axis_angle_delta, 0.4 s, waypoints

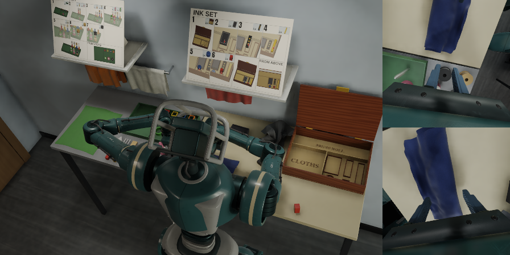R 392 106 54, 0 0 -100, 100 -6 0, 77. L 349 277 96, 1 -15 -99, -100 1 -1, 29. Base. Camera -568 -419 1512, 56 36 -75, 39 -91 -15

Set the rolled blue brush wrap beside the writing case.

right position: 0.1 0.3 -2.9; rotation: 0.58 -0.81 -0.04 0.1; gripper: 7.3
left position: 0.0 0.0 0.0
base: 0.0 0.0 0.0
